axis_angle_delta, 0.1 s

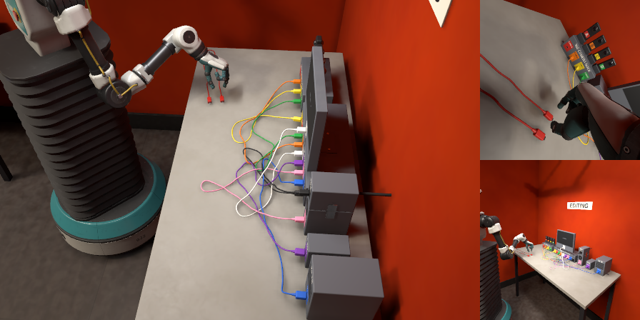R 417 -384 64, -13 -22 -97, 88 -47 -1, 17, tips 14 25 124, 15 69 126, 6 43 74, -10 40 66, -22 39 59. Base. Camera -364 -1471 1089, 43 53 -73, 77 -63 0

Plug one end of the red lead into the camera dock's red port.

position: 0.0 -0.6 -0.3; rotation: 1.00 -0.09 0.01 0.5; gripper: 1.7; thumb: 0.0 0.0 0.0; index: 0.0 0.0 0.0; middle: 0.0 0.0 0.0; ring: 0.0 0.0 0.0; little: 0.0 0.0 0.0
base: 0.0 -0.2 -0.1
